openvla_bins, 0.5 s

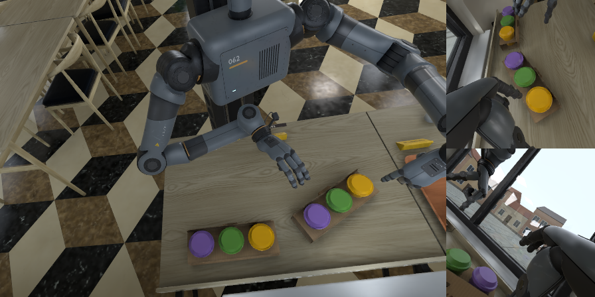R 212 75 744, 42 85 32, 32 19 -93, 96, tips 17 -13 122, 29 106 123, 6 107 125, -18 107 121. L 523 63 687, 33 16 93, 75 -65 -15, 70, tips 17 12 122, 29 -104 124, 6 -44 75, -13 -40 67. Base. Camera 881, -11 -54 -83

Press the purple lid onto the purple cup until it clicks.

done
